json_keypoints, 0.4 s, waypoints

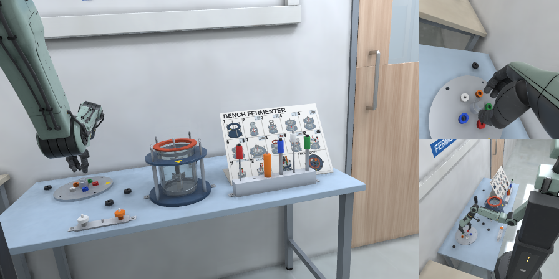R -21 610 97, 1 -1 -100, -69 73 -1, 40, tips 19 27 148, 31 86 150, 8 86 150, -13 48 80. Base. Camera 321 -535 439, 17 95 -24, 98 -20 -8
{"arm": {"points": [-21.9, 611.2, 217.5, -0.6, 588.0, 97.9, -41.5, 631.4, 97.1], "thumb": [19.5, 26.9, 148.5], "index": [30.7, 85.5, 149.7], "middle": [8.0, 85.7, 149.5], "ring": [-13.3, 48.4, 79.8]}, "base": [0.0, 0.0, 0.000]}

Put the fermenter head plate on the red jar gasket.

{"arm": {"points": [-23.8, 616.7, 155.0, -3.1, 595.1, 35.1, -44.6, 637.7, 35.0], "thumb": [19.6, 26.7, 148.5], "index": [30.8, 84.7, 149.7], "middle": [8.0, 85.1, 149.5], "ring": [-13.3, 48.4, 80.1]}, "base": [-0.1, 0.0, 0.000]}
